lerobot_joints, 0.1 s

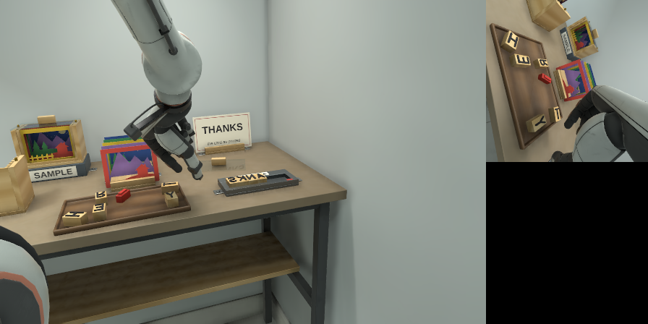R joints 10 7 122 60 21 -128, 648 -54 881, 34 -33 -88, 70 71 0, 30, tips 21 31 176, 21 102 178, 9 61 105, -14 57 94, -30 55 85. Torso joints 414. Camera -68 -178 1125, 95 -1 -31, -2 -100 -4
{"j1.pos": 10.4, "j2.pos": 7.3, "j3.pos": 121.8, "j4.pos": 60.1, "j5.pos": 21.2, "j6.pos": -128.5, "grip.pos": 22, "thumb_x.pos": 21.3, "thumb_y.pos": 30.7, "thumb_z.pos": 176.1, "index_x.pos": 21.4, "index_y.pos": 102.5, "index_z.pos": 177.8, "middle_x.pos": 8.7, "middle_y.pos": 61.3, "middle_z.pos": 105.2, "ring_x.pos": -14.1, "ring_y.pos": 56.6, "ring_z.pos": 93.6, "little_x.pos": -30.2, "little_y.pos": 55.4, "little_z.pos": 84.6, "t1.pos": 414.0}

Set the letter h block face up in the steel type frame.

{"j1.pos": 6.0, "j2.pos": 3.1, "j3.pos": 128.3, "j4.pos": 73.5, "j5.pos": 21.2, "j6.pos": -147.0, "grip.pos": 22, "thumb_x.pos": 21.3, "thumb_y.pos": 30.6, "thumb_z.pos": 176.2, "index_x.pos": 21.2, "index_y.pos": 101.0, "index_z.pos": 177.7, "middle_x.pos": 8.6, "middle_y.pos": 61.6, "middle_z.pos": 105.6, "ring_x.pos": -14.1, "ring_y.pos": 56.9, "ring_z.pos": 92.7, "little_x.pos": -30.6, "little_y.pos": 55.9, "little_z.pos": 84.1, "t1.pos": 414.0}
